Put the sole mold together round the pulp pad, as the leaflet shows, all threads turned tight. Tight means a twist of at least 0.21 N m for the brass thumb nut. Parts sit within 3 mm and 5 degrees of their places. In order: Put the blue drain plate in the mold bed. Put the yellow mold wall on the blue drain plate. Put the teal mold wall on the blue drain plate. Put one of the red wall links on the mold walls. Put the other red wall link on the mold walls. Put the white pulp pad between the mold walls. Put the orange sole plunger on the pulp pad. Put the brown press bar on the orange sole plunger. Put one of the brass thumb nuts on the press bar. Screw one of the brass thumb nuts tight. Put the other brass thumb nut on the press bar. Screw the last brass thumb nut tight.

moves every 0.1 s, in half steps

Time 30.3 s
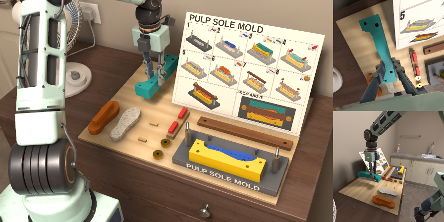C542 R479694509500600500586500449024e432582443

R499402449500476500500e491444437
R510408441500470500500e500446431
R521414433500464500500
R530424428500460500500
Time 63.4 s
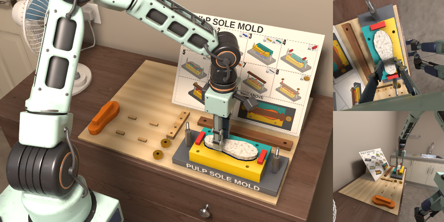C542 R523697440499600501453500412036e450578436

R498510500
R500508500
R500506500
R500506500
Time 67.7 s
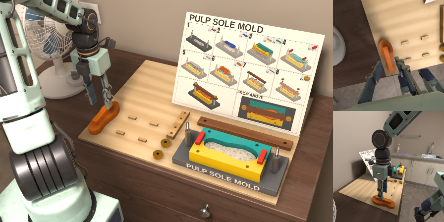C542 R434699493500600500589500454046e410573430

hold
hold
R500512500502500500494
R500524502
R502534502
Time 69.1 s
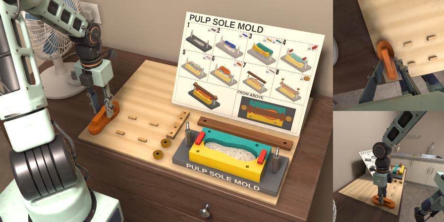C542 R435709493500600500589500454038e410577435

hold
hold
hold
hold
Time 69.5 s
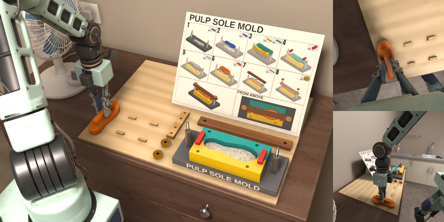C542 R435709493500600500589500454017e410577435

hold
R500490500
R502476500500502500500
R511460494500506500500
R526446485500512500500
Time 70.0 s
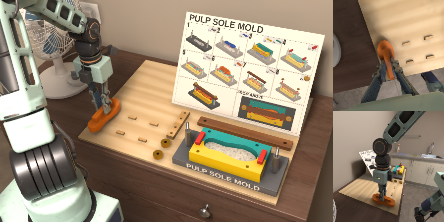C542 R435705493500600500588500453017e410575432

R546438472500522500500
R564436461500530500500e518468454
R575442455500536500500
R579446454498538500500
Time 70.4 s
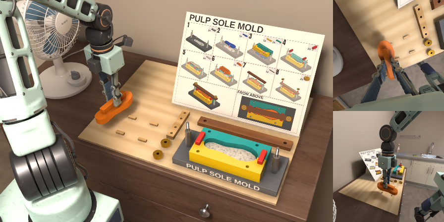C542 R448691485500600501576501435017e415568423

R583452451498540500500
R585456451498540498500
R587460449498540498500
R587464449500542500500
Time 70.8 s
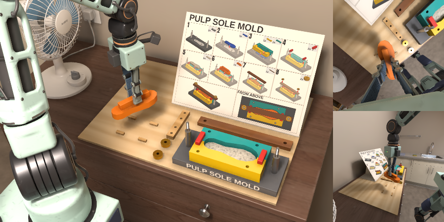C542 R467682474500600500554500416017e421564416

R588466448500542500500e520494486
R588470448500542498500
R590474448498544498500
R590478446498544500500
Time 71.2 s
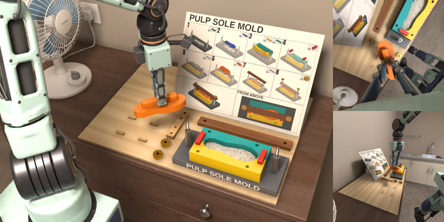C542 R486675462500600500524500403017e426563414

R592482446500542500500
R592486446500542498500
R594492447500544498500e531518537
R592500448500544498500
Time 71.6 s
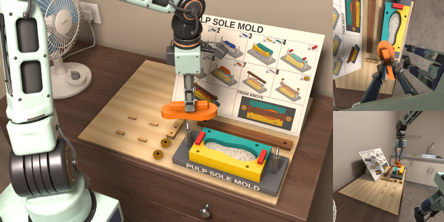C542 R506672450499600501491500400017e433565419

R592512448500544498500
R588526448500542498500
R575546455500536498500
R557560466500528498500
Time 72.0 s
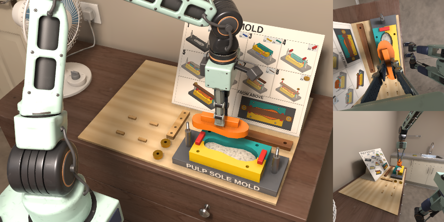C542 R525678440500600500461500408017e445572428

R533562480500516498500
R515556491500506498500
R504538497
R500522500
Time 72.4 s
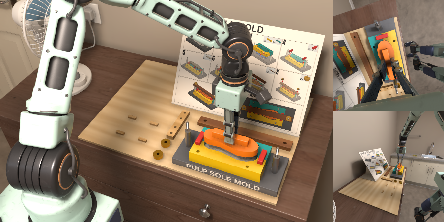C542 R529689437500600500454500411017e452577433

R498510502
R498504500e499506508
R498500500
hold
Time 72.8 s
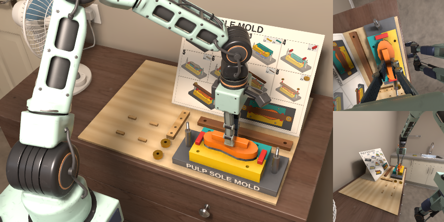C542 R529692437500600500455500411017e452578435

hold
hold
R500500500
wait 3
R502500500
R502504500498500500500
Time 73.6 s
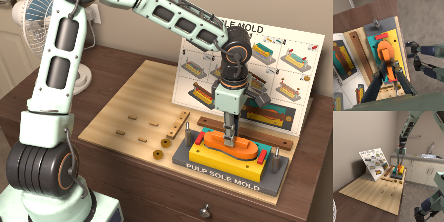C542 R529692437500600500454500411017e452578435

R502508500
R502510500
R500510500
R500510500
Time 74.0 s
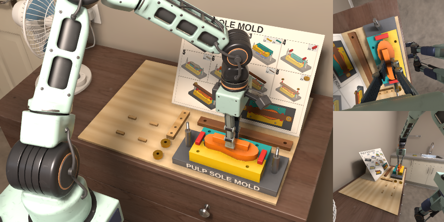C542 R530694437500600499454500411017e453580436

R498510500
R500514500
R500516500
R502514500
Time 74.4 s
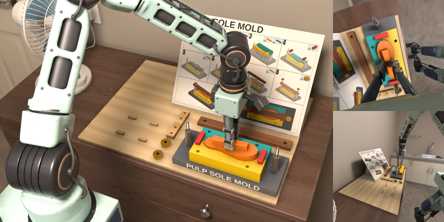C542 R529696437501600499454499411018e453580437

R502514498
R502500500
hold
R502500498500500500500
